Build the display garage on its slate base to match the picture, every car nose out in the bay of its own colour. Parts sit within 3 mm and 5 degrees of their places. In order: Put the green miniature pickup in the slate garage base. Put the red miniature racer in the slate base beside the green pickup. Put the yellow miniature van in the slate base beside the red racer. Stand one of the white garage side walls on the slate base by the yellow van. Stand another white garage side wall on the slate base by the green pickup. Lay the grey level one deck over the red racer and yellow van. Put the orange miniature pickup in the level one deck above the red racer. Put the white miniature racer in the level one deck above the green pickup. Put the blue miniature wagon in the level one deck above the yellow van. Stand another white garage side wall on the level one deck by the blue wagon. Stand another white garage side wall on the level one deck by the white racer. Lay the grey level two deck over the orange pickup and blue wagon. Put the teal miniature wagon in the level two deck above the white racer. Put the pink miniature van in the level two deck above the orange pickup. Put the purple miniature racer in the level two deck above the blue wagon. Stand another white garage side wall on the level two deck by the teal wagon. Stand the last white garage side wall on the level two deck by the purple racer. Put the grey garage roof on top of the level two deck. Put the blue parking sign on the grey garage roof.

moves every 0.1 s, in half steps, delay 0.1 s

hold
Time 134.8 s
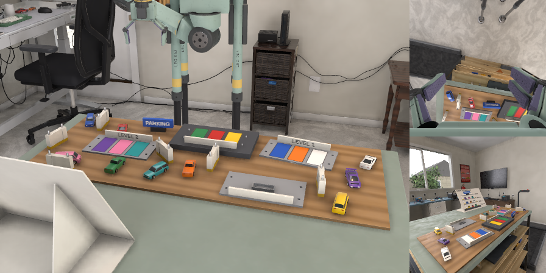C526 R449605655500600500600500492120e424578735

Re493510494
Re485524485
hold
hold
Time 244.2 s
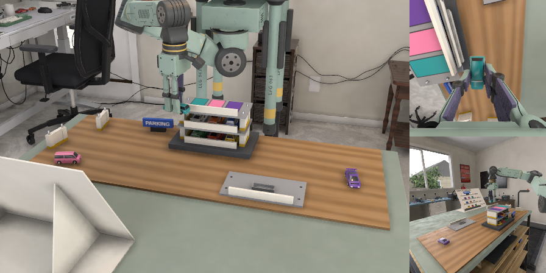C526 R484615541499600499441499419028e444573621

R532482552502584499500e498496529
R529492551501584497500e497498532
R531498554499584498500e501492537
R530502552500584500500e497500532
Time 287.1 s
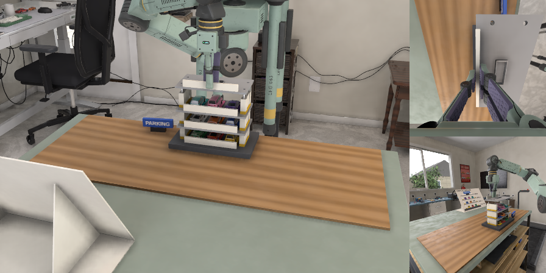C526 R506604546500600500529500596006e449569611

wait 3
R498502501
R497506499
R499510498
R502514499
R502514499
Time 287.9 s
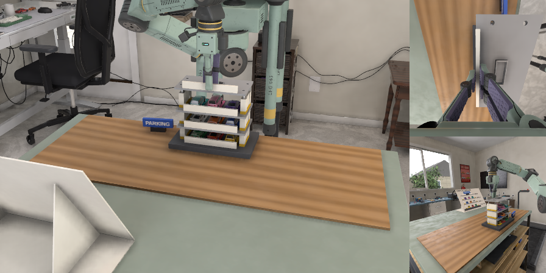C526 R506606546500600500529500596006e448570611

R500512500
R498512501
R500510500
R500508500
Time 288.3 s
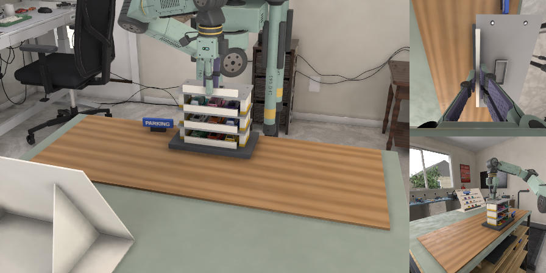C526 R506608546500600500529500596006e448571611

hold
R500502500
hold
hold
R500502500500500500510
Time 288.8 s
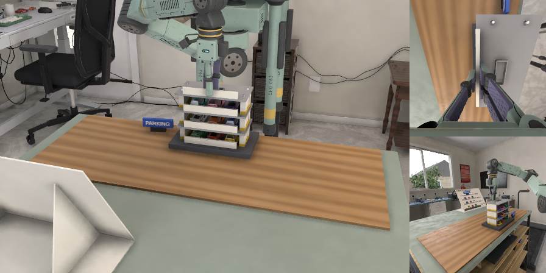C526 R506609546500600500529500596006e448572611

R500502500500500500509
hold
hold
hold
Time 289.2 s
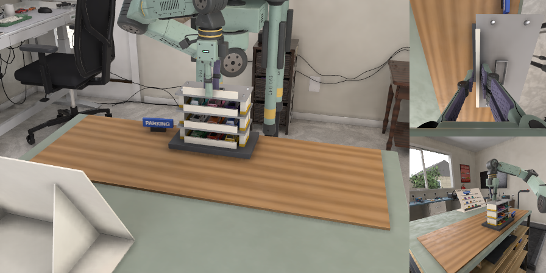C526 R506610546500600500529500596015e447572611

hold
R500482500
R500464500500500500512
R499456503
R497460503
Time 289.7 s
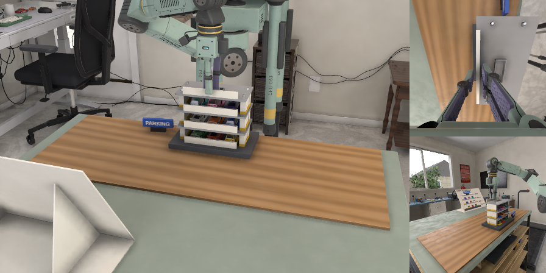C526 R506605546500600500529500596019e449569611

R484476514500498500500
R468492527
R444500547500496500500e471530552
R425502564500494500500e464538577
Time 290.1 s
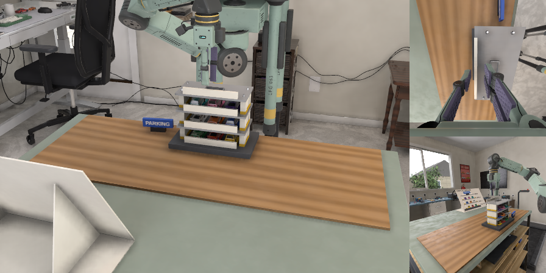C526 R502601549500600500528500596027e448569615

R407510581500490500500e469530614
R401522587503490501500e483520639
R395546590503492501500e493528647
R398570586502492499500e504536647
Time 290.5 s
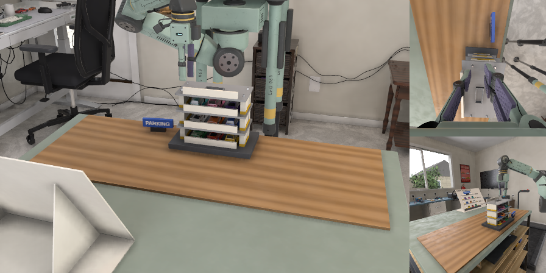C526 R482604566500600500522500598027e442577644

R416592572502492499500e514532631
R435604557501494502500e515538603
R458606538501496502500
R477598521
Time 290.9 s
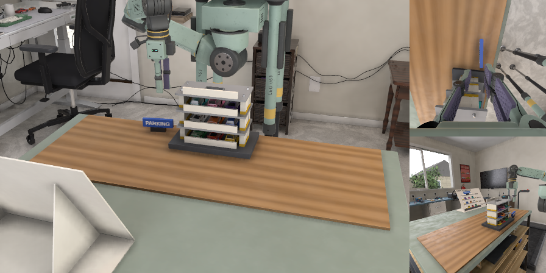C526 R466623580500600500517500599027e444586666

R491568509
R499540503
R500516500
hold
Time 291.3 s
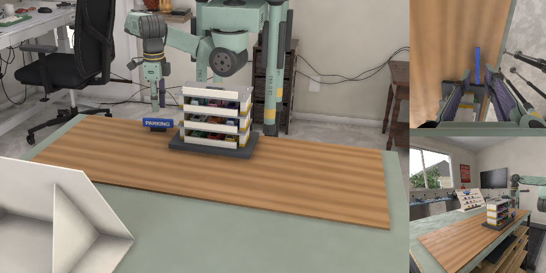C526 R464636582500600500517500599027e443591668

R500500500
R500500500
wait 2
R500512500
R500524500
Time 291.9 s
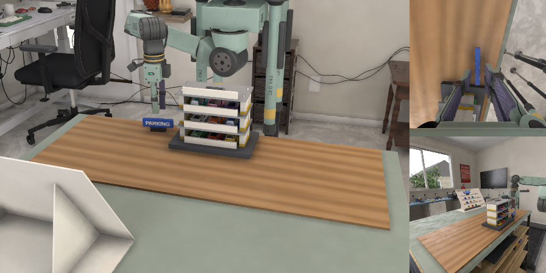C526 R464636582500600500517500599027e443591668

R502538499
R501542497
R500540500
R500532500500500500479
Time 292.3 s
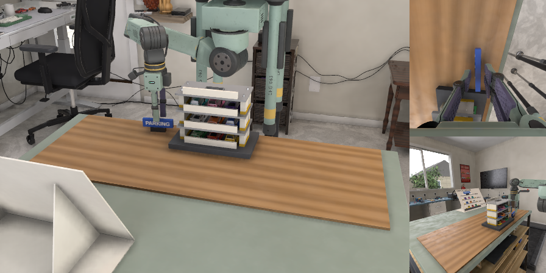C526 R464645581500600500517500599027e442595668

R500520500
R500510500
hold
hold
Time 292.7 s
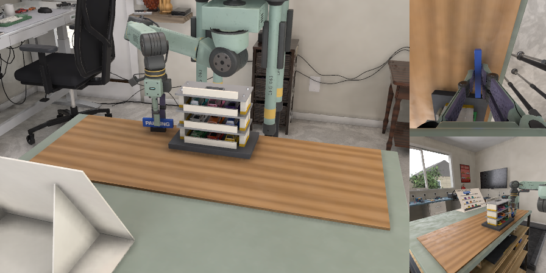C526 R464648581500600500517500599011e442596668

hold
R500478500
R500452500
R500420500e506466493
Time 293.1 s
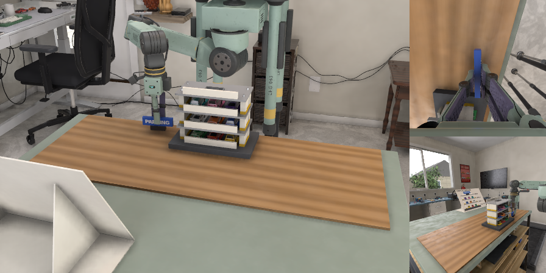C526 R464643581500600500517500599011e442594668

R500398500e508458492
R504388498e510448487
R509386496e513440481
R523382488500502500500e515432469
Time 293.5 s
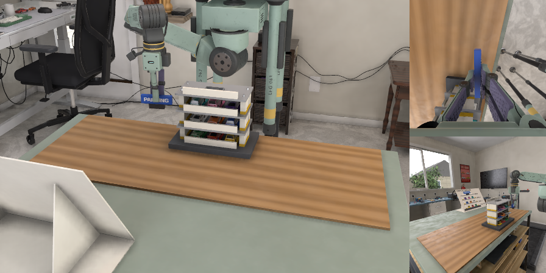C526 R465624581500600500517500599011e444587667

R540386478500504500500e509440450
R563400464500506500500e492460418
R580422454502506499500e479484389
R595454447502506499500e482488381
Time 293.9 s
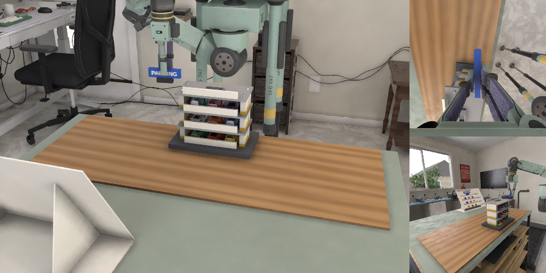C526 R474602576500600499520501598011e445576657

R601484447502508499500e498478396
R603498446500510500500e510468404
R600502445499508498500e521462414
R587506450499506498500e523470422
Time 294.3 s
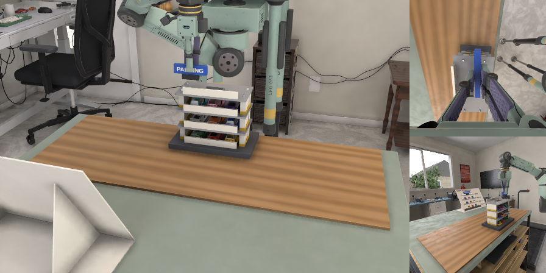C526 R497598564499600501526500597011e446569631

R574508459499506498500e520480432
R551506473e515486454
R532502484497504499500e509490476
R514500492e504496489
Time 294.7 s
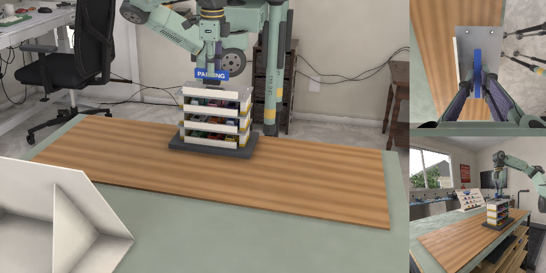C526 R508599558500600501528500596011e449565621

Re501500497
hold
hold
hold
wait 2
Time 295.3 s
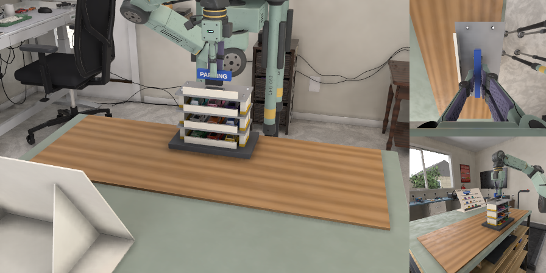C526 R509599557500600500529500596011e449565620

R503504501
R503508501
R503510501
R501512502
R500512500
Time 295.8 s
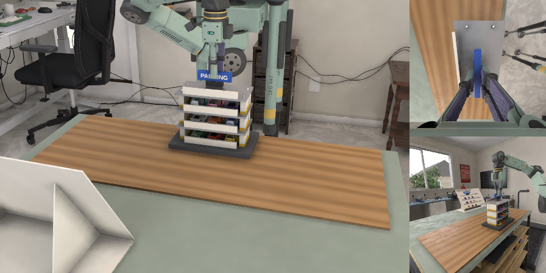C526 R509601557500600500529500596011e449565620

R500512500
R500510500
R500510500
R500506500
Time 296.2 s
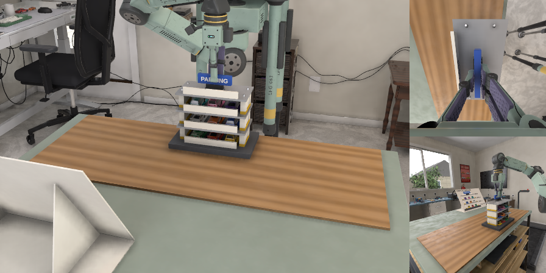C526 R509603557500600500529500596011e449566620

R500504500
hold
hold
R500500500
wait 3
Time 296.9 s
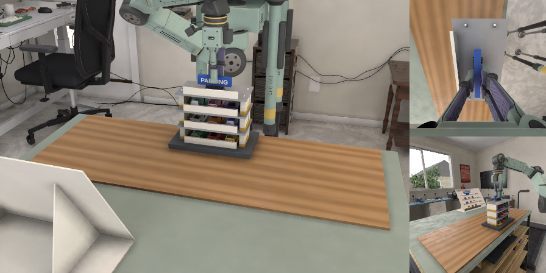C526 R509604557500600500529500596011e448566620

R500500500500500500510
R500500500500500500509
hold
hold
hold
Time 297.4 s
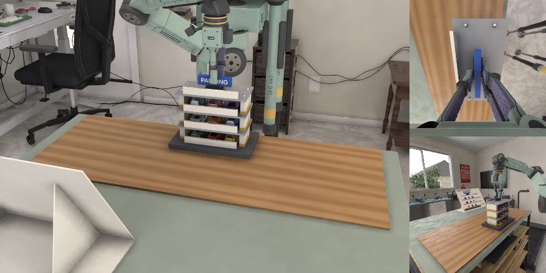C526 R509604558500600500529500596020e448566620

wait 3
R500498500
R500496500
hold
hold
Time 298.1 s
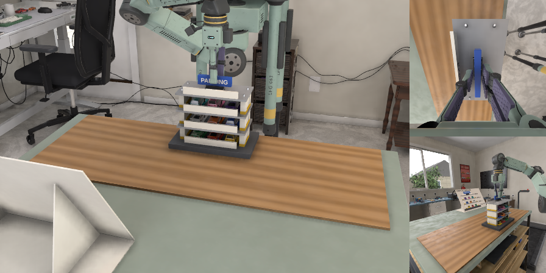C526 R509603557500600500529500596020e449566620

hold
R500498500
R500494500
R500484500
R499474503
R494464507
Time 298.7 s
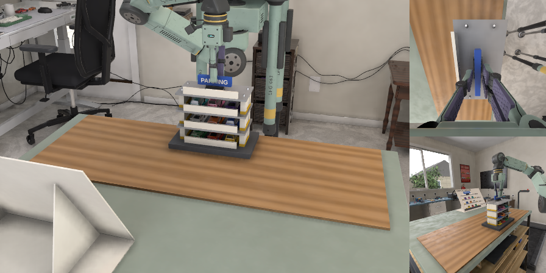C526 R509601557500600500529500596020e449565620

R488460512502500499540
R478462519500500500540
R469466524500500500540
R460476533500500500540
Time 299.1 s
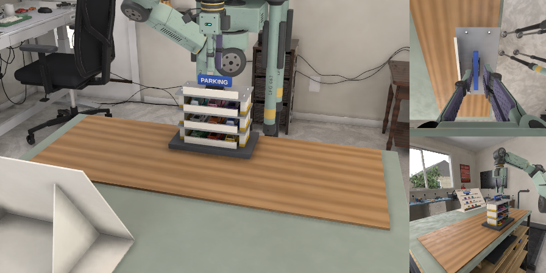C526 R506593560500600500529500596028e449564625

R454484540500500500540e482524539
R451494543501500502540
R454498540503500501540
R462500532502500499540
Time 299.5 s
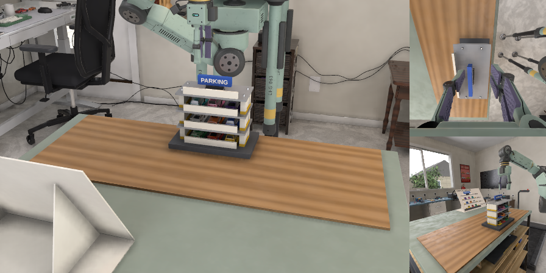C526 R497590568500600499529501596062e445569633

R470500526500500500533
R479502518
R488500512
R493500505
